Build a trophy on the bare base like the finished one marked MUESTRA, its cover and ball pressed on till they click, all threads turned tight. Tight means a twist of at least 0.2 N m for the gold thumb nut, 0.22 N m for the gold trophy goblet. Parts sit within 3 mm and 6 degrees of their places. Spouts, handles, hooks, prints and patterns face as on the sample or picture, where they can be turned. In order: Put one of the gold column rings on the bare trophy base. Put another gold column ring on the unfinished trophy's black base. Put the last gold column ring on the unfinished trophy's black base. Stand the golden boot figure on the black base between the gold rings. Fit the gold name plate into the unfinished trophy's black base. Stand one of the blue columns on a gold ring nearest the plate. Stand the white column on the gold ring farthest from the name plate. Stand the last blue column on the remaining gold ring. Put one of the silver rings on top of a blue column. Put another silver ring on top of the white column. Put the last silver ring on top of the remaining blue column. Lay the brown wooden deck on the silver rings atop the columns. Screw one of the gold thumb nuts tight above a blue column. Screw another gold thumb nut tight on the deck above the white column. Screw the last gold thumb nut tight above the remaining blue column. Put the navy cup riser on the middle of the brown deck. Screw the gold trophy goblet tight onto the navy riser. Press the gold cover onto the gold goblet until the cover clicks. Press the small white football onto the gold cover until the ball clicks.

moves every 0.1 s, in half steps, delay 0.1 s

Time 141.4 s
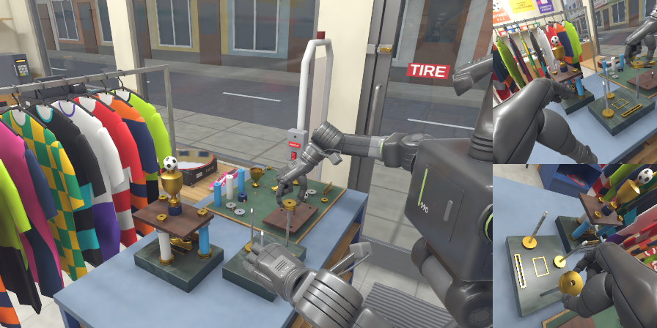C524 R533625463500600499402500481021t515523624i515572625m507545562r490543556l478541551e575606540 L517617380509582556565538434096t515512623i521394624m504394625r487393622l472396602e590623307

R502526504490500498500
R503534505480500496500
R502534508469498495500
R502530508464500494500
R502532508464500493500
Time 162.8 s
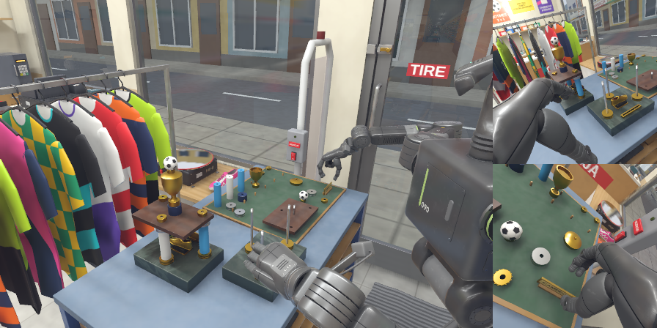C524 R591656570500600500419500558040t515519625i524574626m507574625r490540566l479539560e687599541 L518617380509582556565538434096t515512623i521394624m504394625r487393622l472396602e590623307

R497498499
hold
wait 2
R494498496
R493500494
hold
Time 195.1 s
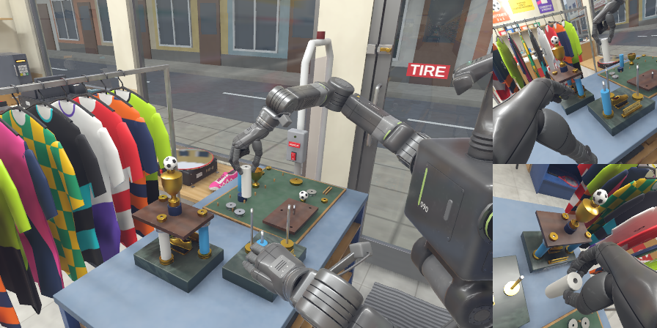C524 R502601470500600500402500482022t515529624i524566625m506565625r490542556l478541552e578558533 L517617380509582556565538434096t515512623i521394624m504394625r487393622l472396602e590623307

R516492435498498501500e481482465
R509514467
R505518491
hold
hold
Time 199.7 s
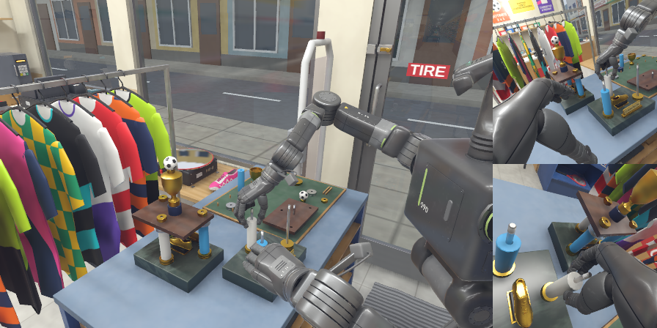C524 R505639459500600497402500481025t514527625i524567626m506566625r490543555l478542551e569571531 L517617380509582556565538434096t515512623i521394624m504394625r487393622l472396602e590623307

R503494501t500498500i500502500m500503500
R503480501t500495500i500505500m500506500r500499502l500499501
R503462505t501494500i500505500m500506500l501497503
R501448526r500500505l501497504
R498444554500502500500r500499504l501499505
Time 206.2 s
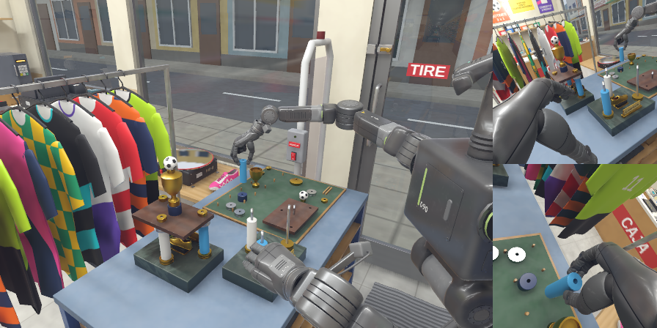C524 R500634560500600501400500496022t515529624i524566626m506565625r490542556l478541551e603584558 L517617380509582556565538434096t515512623i521394624m504394625r487393622l472396602e590623307

R537456390499494498500e528488507
R538454388499494498500r500501500
R537454390t503519494
R537454390498496501500
R537454390498494501500
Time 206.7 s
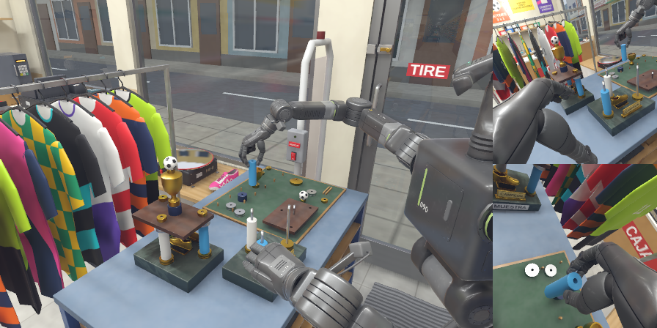C524 R509624533500600501400500492022t515529624i525565626m506566625r490543556l478542551e608582559 L517617380509582556565538434096t515512623i521394624m504394625r487393622l472396602e590623307

R537454388499494498500
R536454391499494498500e482470489
R537456388499494498500e478462486
R537456390500494500500
R537456390
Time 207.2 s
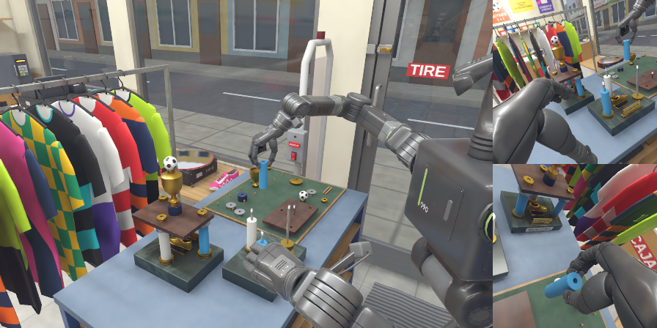C524 R518613507500600500401500488022t515529624i525565626m506565625r490543556l478542551e604575557 L517617380509582556565538434096t515512623i521394624m504394625r487393622l472396602e590623307

R537454390500496500500
R537452390498494501500e465448468
R537454390499494498500e462442460
R537456390499494498500e460438452
R535462395500496500500
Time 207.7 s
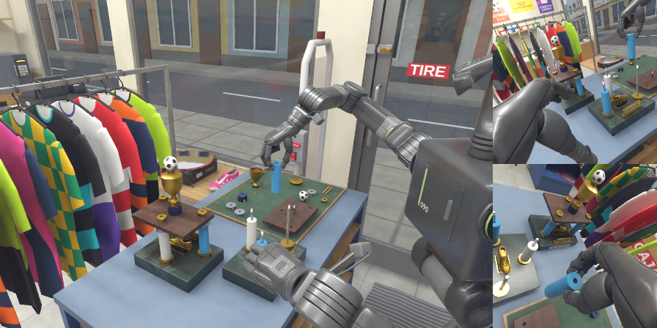C524 R527603480500600500401500484022t515529624i525565626m506565625r490543556l478542551e594562548 L517617380509582556565538434096t515512623i521394624m504394625r487393622l472396602e590623307

R533474405498496501500
R524496434
R514516467499498498500
R505518491500498500500
Rt502513496i498492497m500494498
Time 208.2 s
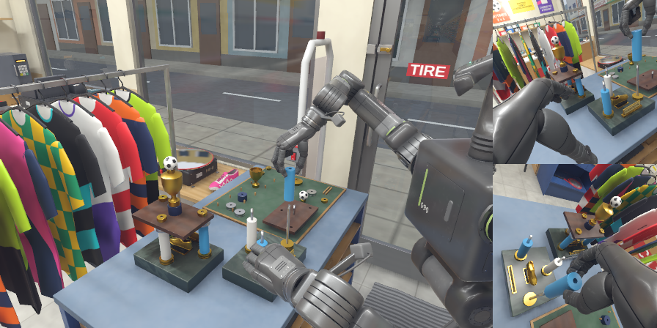C524 R532601463500600500402501481022t515529624i525565626m506565625r490543556l478542551e588556541 L517617380509582556565538434096t515512623i521394624m504394625r487393622l472396602e590623307

R503500501
hold
Ri498492498
hold
R501498502
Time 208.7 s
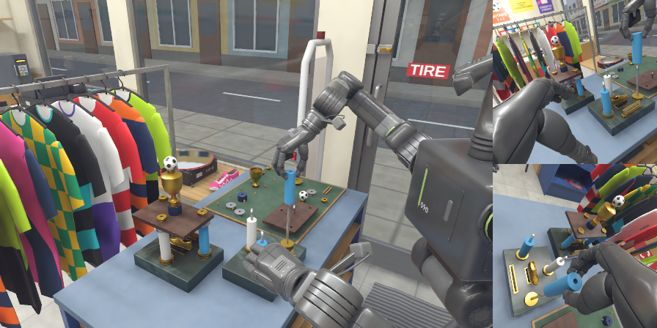C524 R532602463500600500402500481022t516528624i524566625m507565625r490543556l478542551e588556541 L517617380509582556565538434096t515512623i521394624m504394625r487393622l472396602e590623307

R502500504
hold
hold
hold
R505504502
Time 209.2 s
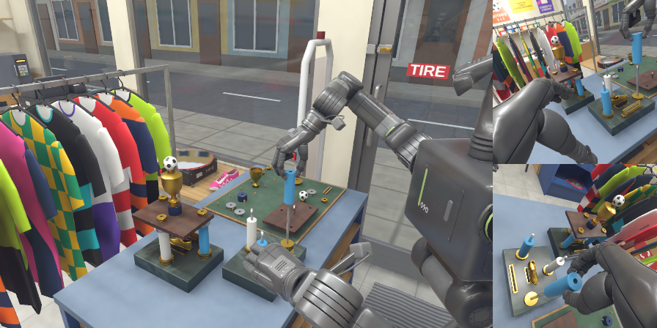C524 R532602463500600500402500481022t516528624i524566625m507565625r490543556l478542551e588557541 L517617380509582556565538434096t515512623i521394624m504394625r487393622l472396602e590623307

R508512503501500502500
R506516504
R503514503
R503510501
R502508499
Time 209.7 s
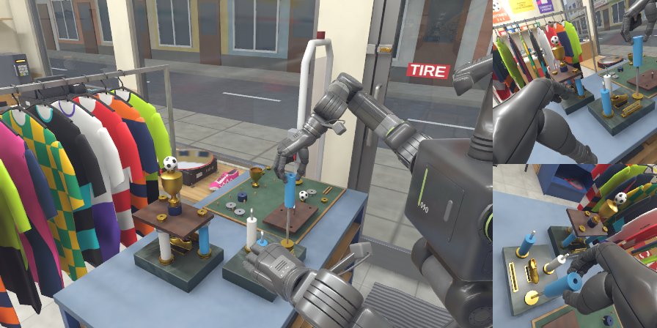C524 R533605464499600500402499481022t516528624i524566625m507565625r490543556l478542551e588558542 L517617380509582556565538434096t515512623i521394624m504394625r487393622l472396602e590623307

R502504499
hold
hold
hold
R503510501
R503524501e499504503
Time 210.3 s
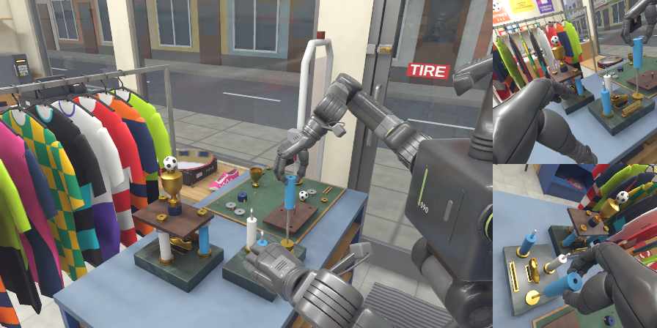C524 R533607463499600501402499481022t516528624i524566625m507565625r490543556l478542551e588558542 L517617380509582556565538434096t515512623i521394624m504394625r487393622l472396602e590623307

R503538501e497506503
R503544501t501514496m499494498
R503548501
R501552502i499492498
R503558501
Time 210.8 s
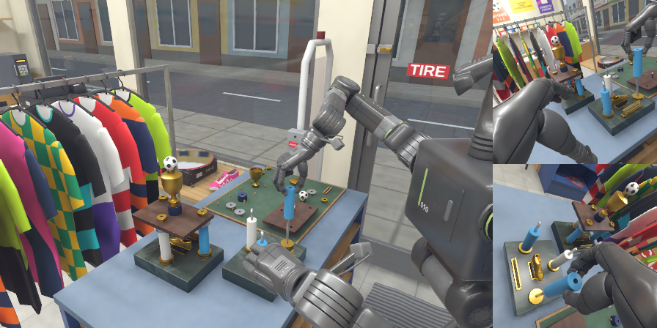C524 R533618463499600501402499481022t515528624i524566625m506565625r490543556l478542551e586562542 L517617380509582556565538434096t515512623i521394624m504394625r487393622l472396602e590623307

R503562501
R503562501
R503560501e487520500
R503554501
R502546499
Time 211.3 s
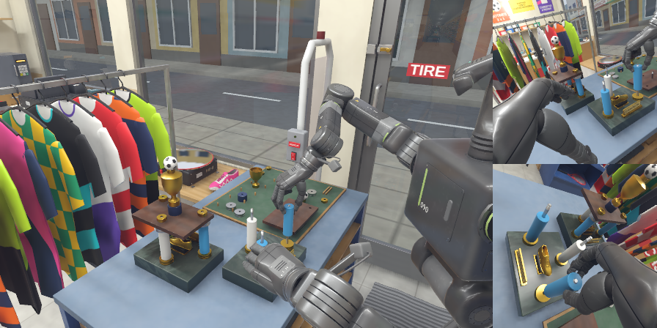C524 R533633463499600500402500481022t515528624i524566625m506565625r490543556l478542551e582567542 L517617380509582556565538434096t515512623i521394624m504394625r487393622l472396602e590623307

R503538501
R503528501
R503514501
hold
hold
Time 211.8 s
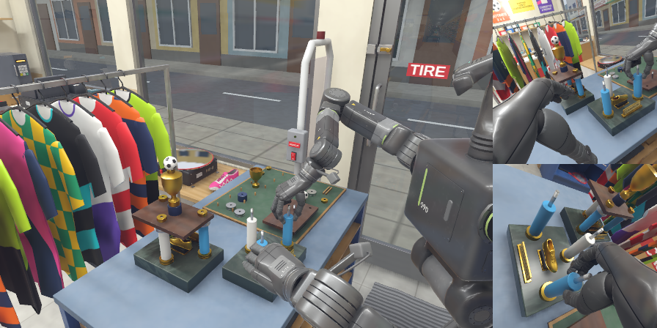C524 R533639463499600500402499481022t515528624i524566625m506565625r490543556l478542551e580571542 L517617380509582556565538434096t515512623i521394624m504394625r487393622l472396602e590623307

Rt500511497i499494498m500496498
R501500502t500504499i500498499m500499499
Rt500499500i500501500m500501500
Ri500501500m500501500
Rt500498500i500502500m500502500
R503496501t500498500i500503500m500503500
R503482501t500494500i500506500m500505500r500499501l500499501
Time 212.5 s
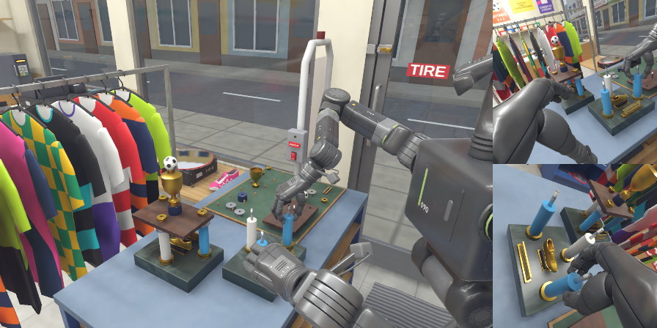C524 R533639463499600501402500481028t515525624i524569625m506568625r490543556l478542551e580571542 L517617380509582556565538434096t515512623i521394624m504394625r487393622l472396602e590623307

R499464503t500490500i500510500m500510500r500500503
R488454521r500498506l501498505
R476458544r500499503l501499504
R459486569i499501500r500497504e544514537
R449520585498498501500r500498504l501499503e542530538
